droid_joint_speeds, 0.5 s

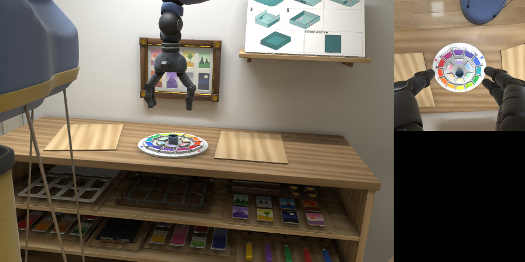R joints 89 60 -103 129 -78 -12 75, 564 -320 980, 5 0 -100, 12 99 1, 110, tips 0 -67 177, 15 65 178, -15 66 178. Torso joints 830. Base. Camera -689 -570 1263, 95 12 -29, 13 -99 3

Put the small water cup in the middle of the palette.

[0.00, -0.01, 0.00, 0.00, -0.02, 0.02, 0.01, 0.28, 0.000, 0.000, 0.000, 0.000, 0.000, 0.000, 0.000, 0.000, 0.000, 0.000, 0.000, 0.000, 0.000]
